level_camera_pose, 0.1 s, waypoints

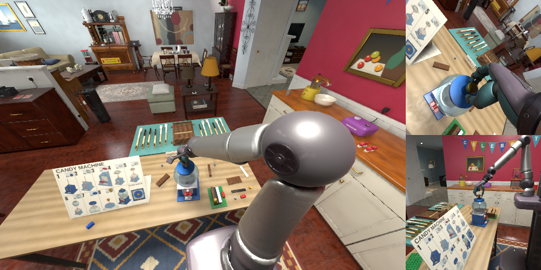R -92 569 430, 1 100 -1, -54 1 84, 31, tips 16 23 124, 24 70 125, 6 69 125, -10 41 64, -21 39 58. Base. Camera 853, 0 66 75, 100 0 0
R477642358501600499446501584031t500500500i500500500m500500500r500500500l500500500 B500500500

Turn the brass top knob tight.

R477642358500600500412501547031t499501500r500500501l500500501
